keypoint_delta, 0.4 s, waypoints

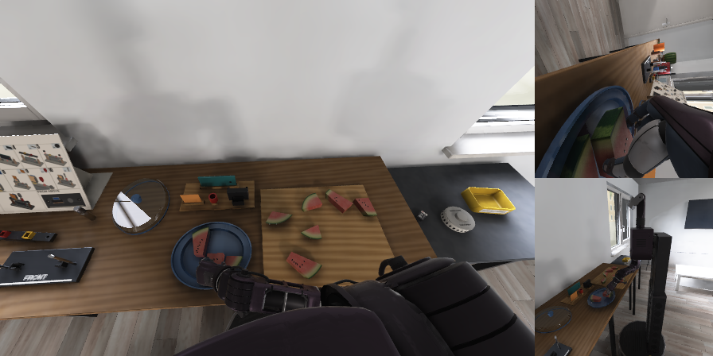R -168 640 142, -8 79 60, -99 -1 -12, 28, tips 13 11 105, 13 66 105, 5 38 53, -9 35 47, -18 35 43. Base. Head -18 53. Camera 698, 0 80 60, 100 0 0

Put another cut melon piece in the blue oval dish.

R484512500515497496546507500t502512499i501489499m500500500r500500500l501499501 B500500500
